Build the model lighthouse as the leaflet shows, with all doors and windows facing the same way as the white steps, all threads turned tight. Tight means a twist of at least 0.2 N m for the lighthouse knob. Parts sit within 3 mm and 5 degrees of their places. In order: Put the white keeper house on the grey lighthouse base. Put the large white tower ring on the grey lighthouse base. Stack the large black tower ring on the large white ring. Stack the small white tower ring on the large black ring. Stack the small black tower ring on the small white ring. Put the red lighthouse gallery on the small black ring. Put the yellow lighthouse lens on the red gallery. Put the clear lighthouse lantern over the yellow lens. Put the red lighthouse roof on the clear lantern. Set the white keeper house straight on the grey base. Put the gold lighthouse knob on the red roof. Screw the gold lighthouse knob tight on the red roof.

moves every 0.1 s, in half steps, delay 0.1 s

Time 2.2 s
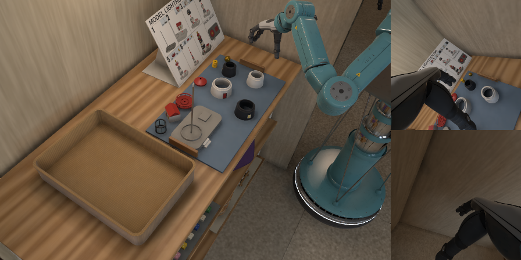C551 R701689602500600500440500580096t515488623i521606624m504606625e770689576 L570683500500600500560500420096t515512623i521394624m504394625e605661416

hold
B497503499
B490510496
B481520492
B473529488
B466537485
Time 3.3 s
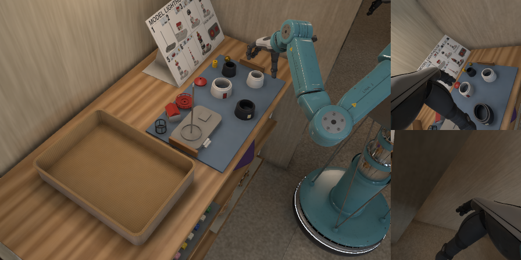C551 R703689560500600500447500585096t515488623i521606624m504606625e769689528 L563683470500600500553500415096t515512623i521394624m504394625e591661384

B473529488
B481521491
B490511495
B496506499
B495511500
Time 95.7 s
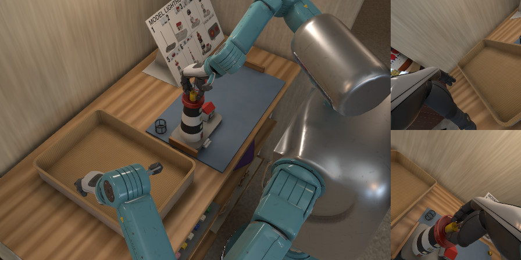C551 R506688442499600500426499567026t514525624i521566625m503566625e569624482 L455683343500600500585500447096t515512623i521394624m504394625e510665273

hold
R500496500t500495500i500505500m501505500
R500490500t500494500i500506500m501506500
R499482506498496502500
R496478519498490502500
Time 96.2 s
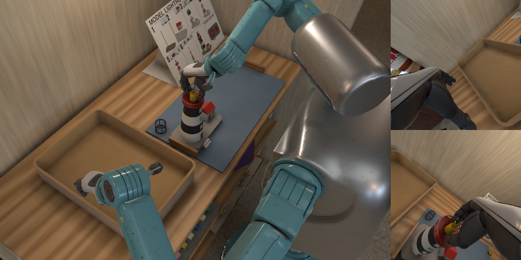C551 R506686442499600500426499567038t515520624i521574625m504574625e570624482 L455683343500600500585500447096t515512623i521394624m504394625e510665273

R492486539496480502500t500495500i500504500m500504500
R488502564494468503500t500492500i500508500m500508500
R485522584492456505500
R480536599492448505500e576556575
R475546593490444503500
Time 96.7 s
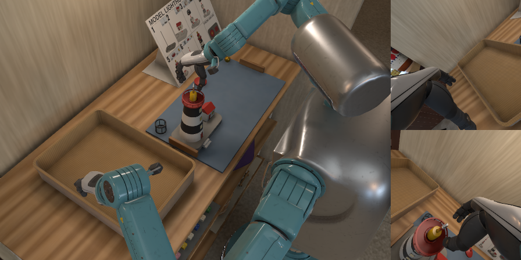C551 R503687456497600495411499545055t515512624i521582625m504582625e584632498 L455683343500600500585500447096t515512623i521394624m504394625e510665273

R473548571490444503500
R466552538490444503500
R458558498490444503500
R450562461490442501500
R447564437490442499500
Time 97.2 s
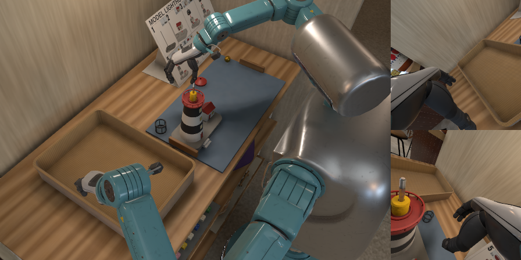C551 R494701466501599485400500496056t515511624i521583625m504583625e583648502 L455682343500600500585500447096t515512623i521394624m504394625e510665273

R446564429492444499500
R447568433492446499500
R450566447492450499500
R458560464494458497500
R470548483496468498500
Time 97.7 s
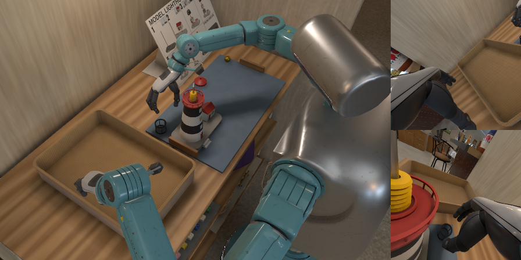C551 R481717450512597479414500450056t515511624i521583625m504583625e563666486 L455683343500600500585500447096t515512623i521394624m504394625e510665273

R481534494498480500500
R490520501500490500500
hold
hold
hold
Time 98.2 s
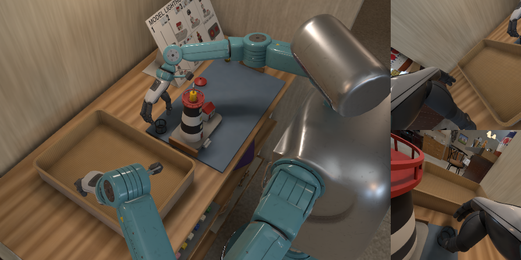C551 R477724449516597479421500439056t515511624i521583625m504583625e558670478 L455683343500600500585500447096t515512623i521394624m504394625e510665273

hold
hold
R500506500
R500514502
R500526502e497508490
R500536502e497512488
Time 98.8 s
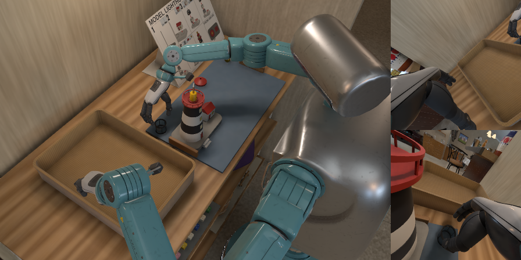C551 R478725449516597479421500439056t515511624i521583625m504583625e558671477 L455683343500600500585500447096t515512623i521394624m504394625e510665273

R500538500
R500538500
R498526500
R500516500
R500508500
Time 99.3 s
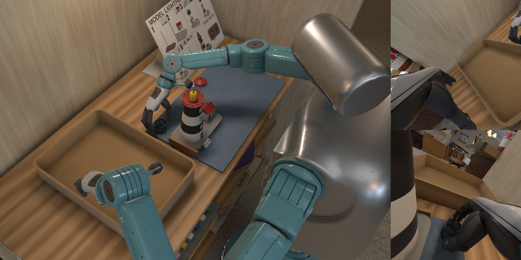C551 R477734449516597479421500439056t515511624i521583625m504583625e557675475 L455683343500600500585500447096t515512623i521394624m504394625e510665273

hold
hold
Rt500504500i500497500m500497500
Rt500507500i500495500m500495500
Rm500495500
Ri500495500m500495500
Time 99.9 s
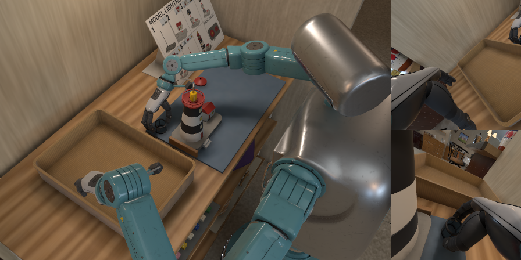C551 R477735449516597479421500439049t515516624i521579625m504579625e557675474 L455683343500600500585500447096t515512623i521394624m504394625e510665273

Rt500504500i500495500m500495500
Rm500495500
Rt500503500i500496500m500495500
Rt500503500i500496500m500495500
Rt500499500i501500500m500498500
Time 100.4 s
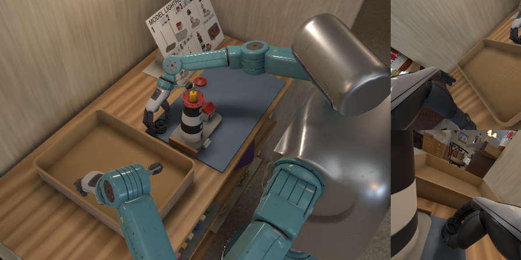C551 R477735449516597480421500439039t515520624i521574625m504573625e557675474 L455683343500600500585500447096t515512623i521394624m504394625e510665273

Rt501503500i500499500
Rt501508499i500497499m500499499
Rt501512498i500494499m500498499
R500498500t500510498
R500494500t500510498i500493499m500495499
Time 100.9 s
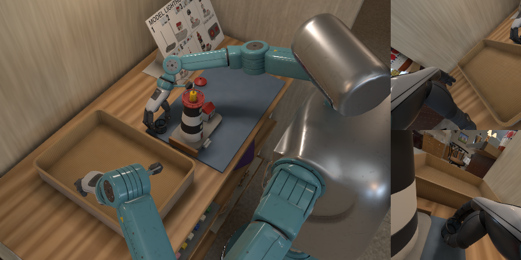C551 R477735449516597480421500439036t515521624i521573625m504572625e557675474 L455683343500600500585500447096t515512623i521394624m504394625e510665273

R500484500500498500500t500508499i499494499
R502466500500496500500
R502448500500496500500m500496499
R506428499500492500500m500497499
R512412497500486500500
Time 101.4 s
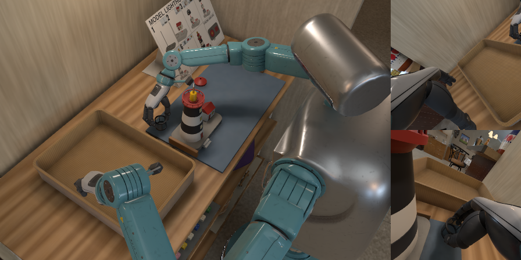C551 R478728449516597480422500437036t515521624i521572625m504571625e557672476 L455683343500600500585500447096t515512623i521394624m504394625e510665273

R517402494500482500500e504446518
R523398494500480500500e504442516
R525396493500480498500t500510498i500494499e505444510
R527394491498480498500t500511498m500496499e502448504
R527396493498480498500e502448500
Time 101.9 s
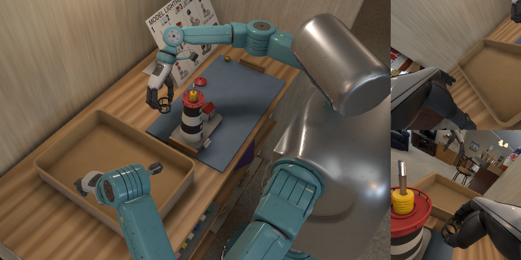C551 R483700448519597483434500425036t515521624i521572625m504571625e558656481 L455683343500600500585500447096t515512623i521394624m504394625e510665273

R527396493500480500500
R527396491500480500500
R529398491500480498500
R535406490500480498500
R543420490500480500500
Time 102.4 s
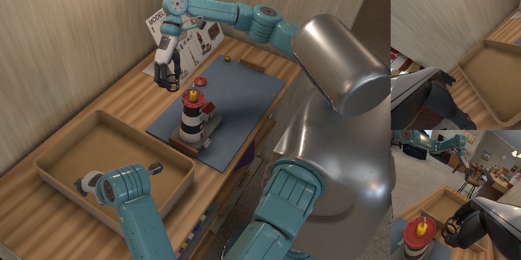C551 R491673446522597487448500414036t514521624i521572625m504571625e559643479 L455683343500600500585500447096t515512623i521394624m504394625e510665273

R555446486500480500500e522470520
R559474486500484498500
R553502486500488498500
R537522490498492498500
R519536494
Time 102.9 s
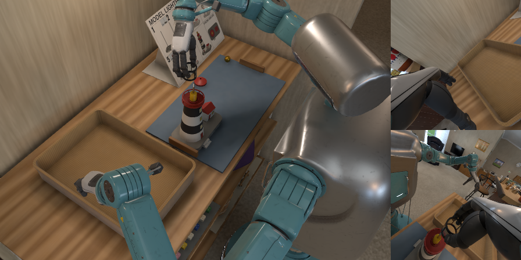C551 R504665443523597490461500408036t514521624i521572625m504571625e565641486 L455683343500600500585500447096t515512623i521394624m504394625e510665273

R508540499500498500500
R502540500500500500500
R500534500
R498526500
R498514500
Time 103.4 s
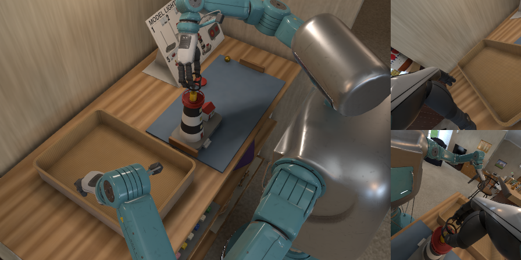C551 R506673442524597490462500407036t514521624i521572625m504571625e566646489 L455683343500600500585500447096t515512623i521394624m504394625e510665273

R500506500
hold
hold
R500506500
R500512500
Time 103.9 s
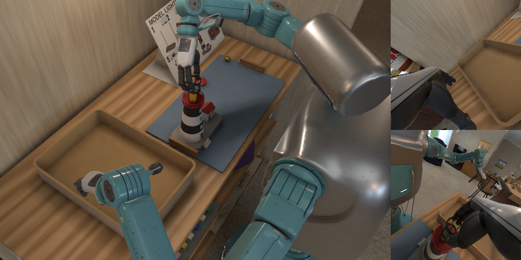C551 R506676442524597490462500407036t514521624i521572625m504571625e566648489 L455683343500600500585500447096t515512623i521394624m504394625e510664273

R500518500502500500500
R500522500
R500530498e505508506
R500534500
R500532500
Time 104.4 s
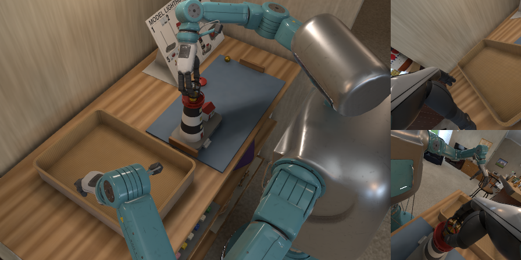C551 R506682442524597491462501407036t514521624i521572625m504571625e567649490 L455683343500600500585500447096t515512623i521394624m504394625e510665273

R500528500
R500520500
R500512500
R500506500
hold
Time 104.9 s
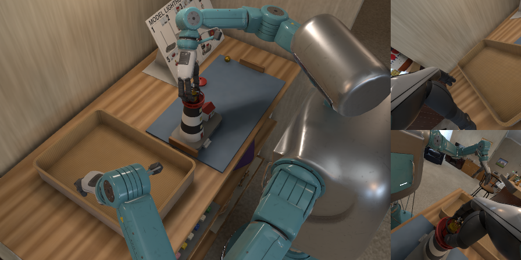C551 R506687442524597491462501407036t514521624i521572625m504572625e567653491 L455683343500600500585500447096t515512623i521394624m504394625e510665273

hold
Rt501505499i500497499m500498499
Rt499500500i500499500m500499500
Rt500499500i500501500m500501500
Rt500499500i500502500m500502500
Rt500498500i500503500m500503500
Rt500497500i500503500m500503500
Rt500495500i500505500m500506500
Rt501496500
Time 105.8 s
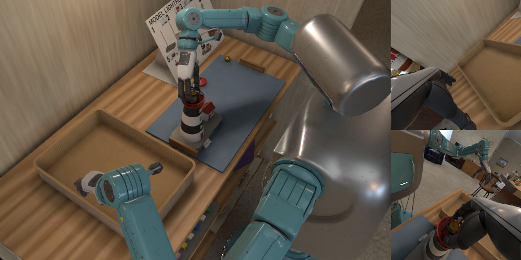C551 R506687442524597491462501407044t514517624i521576625m504576625e567653491 L455683343500600500585500447096t515512623i521394624m504394625e510665273

hold
Rm500503500
R500496500t500496500i500504500m500507500
R500490500t500494500i500506500m500510500
R500476500m501509500
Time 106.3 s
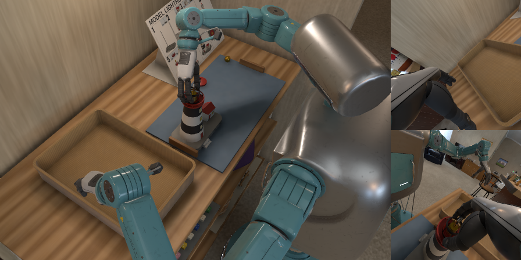C551 R506686442524597491462501407054t515513624i521581625m504582625e567653491 L455683343500600500585500447096t515512623i521394624m504394625e510665273

R500458500m500502500
R498450504500500502500
R495456515500502502500m500498500
R492476535502504502500t500496500i500504500m500502500
R486502556502506504500m500502500
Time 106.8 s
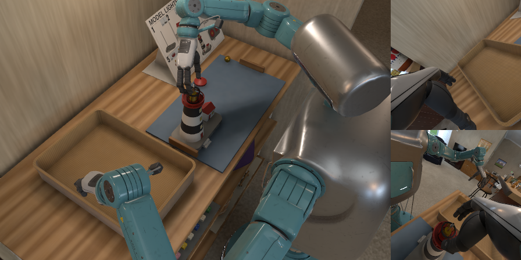C551 R505676446523597491461501408063t515508624i521586625m504587625e567648490 L455683343500600500585500447096t515512623i521394624m504394625e510665273

R482528574503508506500t500497500e509506511
R477546587503510508500e513514513
R476554595505512508500
R478558595505512508500
R483556592505512508500
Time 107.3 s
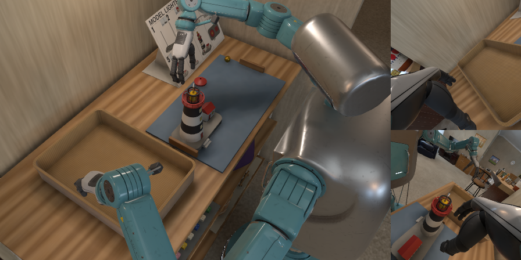C551 R499687468516598492453500412068t515505624i521588625m504588625e569652492 L455683343500600500585500447096t515512623i521394624m504394625e510665273

R493554591505512508500
R511552591505510508500
R531552587505510508500
R545550586507512507500e563522544
R555550583507512507500e571518545
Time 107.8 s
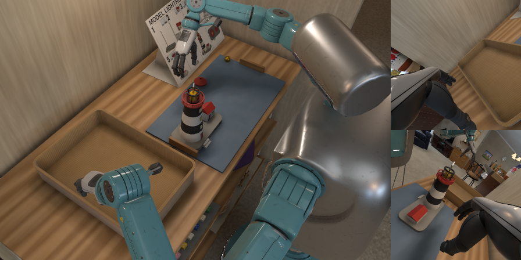C551 R503701491509599494444500417068t515505624i521588625m504588625e578659499 L455683343500600500585500447096t515512623i521394624m504394625e510665273

R554552577505510508500e568522537
R548556571505510508500e557524528
R537560563505510506500
R523564552505510506500
R514566541504508504500
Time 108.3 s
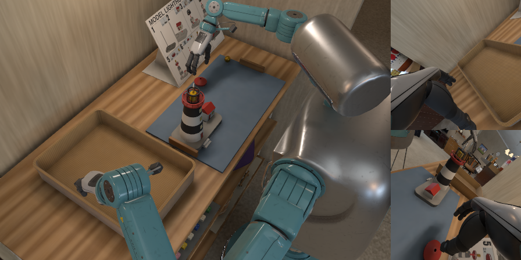C551 R513715508503600498437500422068t515505624i521588625m504588625e590664505 L455683343500600500585500447096t515512623i521394624m504394625e510665273

R507562533504506504500
R502550524502506504500
R502534516
R501518508
hold
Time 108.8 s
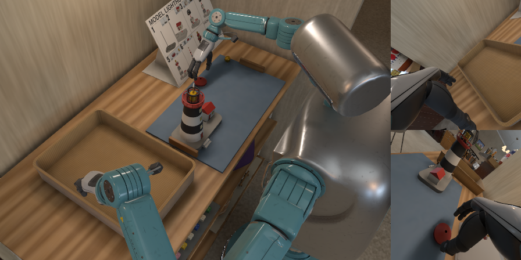C551 R515728515500600500433500426068t515505624i521588625m504588625e591671504 L455683343500600500585500447096t515512623i521394624m504394625e510665273

hold
hold
R500506502
R500514502
R500526500502502500500
R500534500
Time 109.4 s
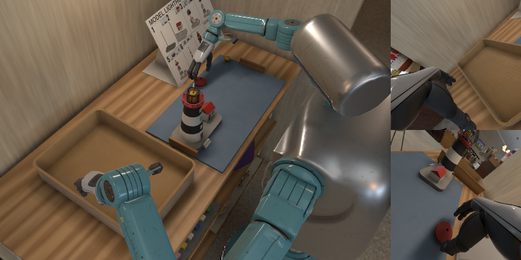C551 R515730515500600500433500426068t515505624i521588625m504588625e590672504 L455683343500600500585500447096t515512623i521394624m504394625e510665273

R500538500500500500500
R500534500
R500526500
R500516500
R500508500
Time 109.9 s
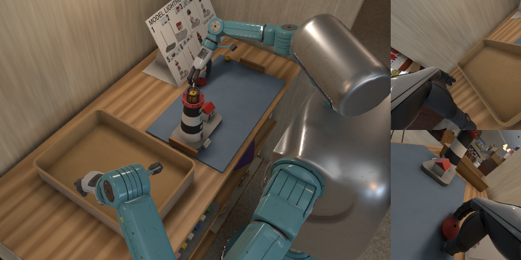C551 R515738515500600500433500426068t515505624i521588625m504588625e589676502 L455683343500600500585500447096t515512623i521394624m504394625e510665273

hold
hold
Rt500503500i500496500m500497500
Rt500505500i500494500m500495500
Rt500505500i500494500
Rt500505500i500494500m500495500
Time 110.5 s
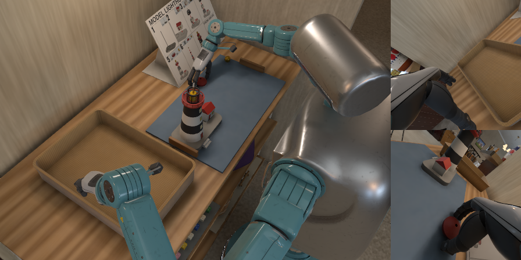C551 R515738515500600500433500426064t515507624i521585625m504587625e589676502 L455683343500600500585500447096t515512623i521394624m504394625e510665273

Rt500504500i500494500m500495500
Rt500504500i500495500
Rt500504500i500495500m500495500
Rt500504500m500495500
Rt500504500i499500500m500495500
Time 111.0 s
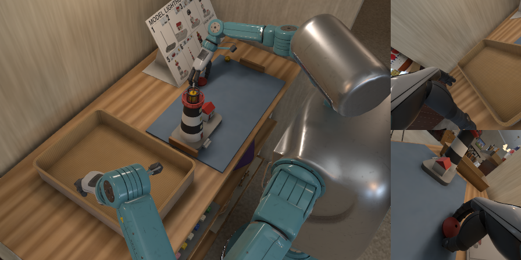C551 R515738515500600500433500426052t515512624i521579625m504581625e589676502 L455683343500600500585500447096t515512623i521394624m504394625e510665273

Rt500499500m500495500
Rm500495500
Rt501503500i500497500m501500500
Rt501509500i500495500m500499500
Rt501513499i500493500
R500500500i500493499m500498499
R500496500i500492499m500496499
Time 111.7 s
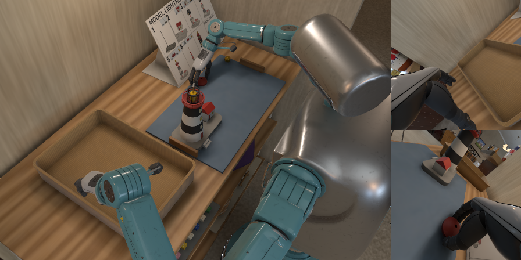C551 R515738515500600500433500426048t515515625i521578626m504577625e589676502 L455683343500600500585500447096t515512623i521394624m504394625e510665273

R500486500t500511499i500491499m500495499
R500466498500498500500
R499448494500496500500e511470509
R496432480500492500500e511462511
R495422466500490500500e511462513
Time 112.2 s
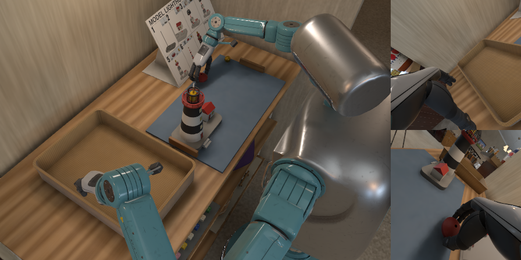C551 R515728514500600500435500424047t515515625i521577625m504576625e591671504 L455682343500600500585500447096t515512623i521394624m504394625e510665273

R493418448500486500500e511462511
R493418434500486500500
R490420427500484500500
R490422425498484500500
R490422423498484500500
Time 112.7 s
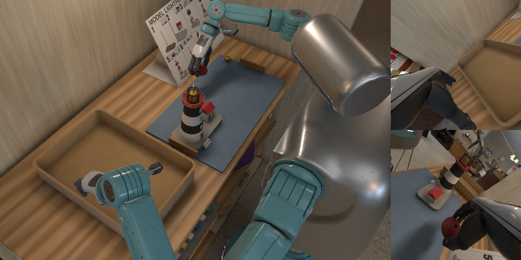C551 R513707497500600501446500416047t515515625i521577625m504576625e592662506 L455683343500600500585500447096t515512623i521394624m504394625e510665273

R492422422498484498500
R490422423500484498500
R490422423500484500500e471460487
R490422423500484500500e470458485
R490422423498484500500e468460481
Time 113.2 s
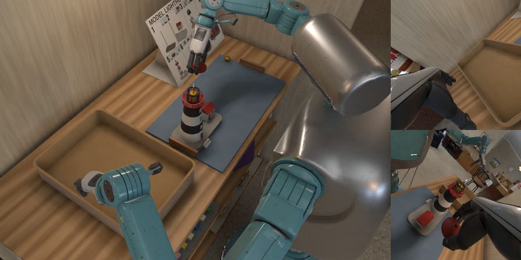C551 R511689479500600501457501410047t515515625i521577625m504576625e588655504 L455682343500600500585500447096t515512623i521394624m504394625e510664273

R490424423498484500500
R490424423498484500500
R490434419500484500500
R489446415500484500500
R489468415500486500500
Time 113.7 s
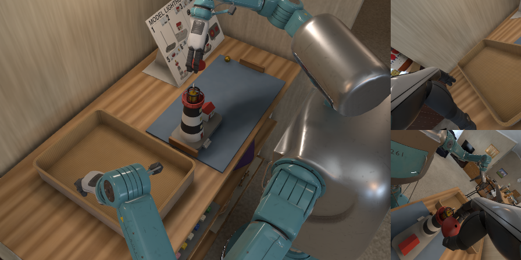C551 R508669455500600501472501404047t515515625i521577625m504576625e576644496 L455683343500600500585500447096t515512623i521394624m504394625e510665273

R490488423500488500500e471484473
R492508443498492500500
R496516462498494500500
R498518482
R499514494
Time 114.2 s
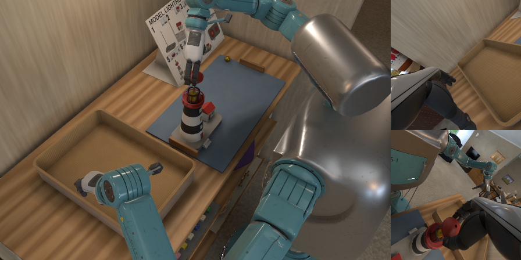C551 R506670442500600500479500402047t515515625i521577625m504576625e570643492 L455683343500600500585500447096t515512623i521394624m504394625e510665273

hold
hold
hold
R500504500500500498500
R500508500
R500514500
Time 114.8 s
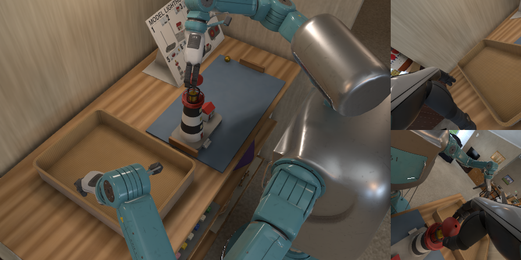C551 R506671442501600500479500402047t515515625i521577625m504576625e570644492 L455683343500600500585500447096t515512623i521394624m504394625e510665273

R500518500
R500524500500500498500
R500528500
R500532500
R500534500
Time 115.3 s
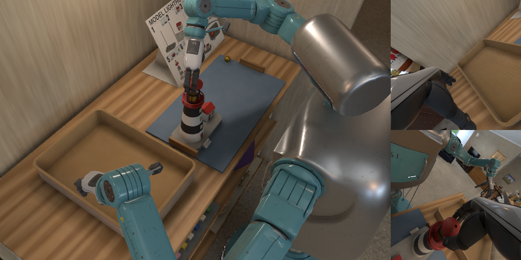C551 R506677442502600500479500402047t515515625i521577626m504576625e570647492 L455683343500600500585500447096t515512623i521394624m504394625e510665273

R500526500
R500516500
hold
R500502500
hold
